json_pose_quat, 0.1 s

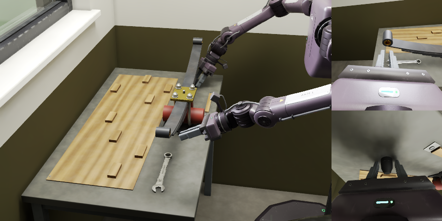R 604 -404 16, 48 28 -83, -50 86 0, 46. L 526 439 223, 90 6 -43, -1 -99 -16, 13. Base. Camera 326 1663 988, 18 -86 -48, -98 -20 -1
{"right": {"position": [0.604, -0.404, 0.016], "rotation": [0.282, -0.249, 0.923, 0.075], "gripper": 0.046}, "left": {"position": [0.526, 0.439, 0.223], "rotation": [0.066, -0.844, 0.045, -0.530], "gripper": 0.013}, "base": [0.000, 0.000, 0.000]}

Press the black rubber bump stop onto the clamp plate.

{"right": {"rotation": [0.286, -0.249, 0.922, 0.075], "gripper": 0.006}, "base": [0.000, 0.000, 0.001]}
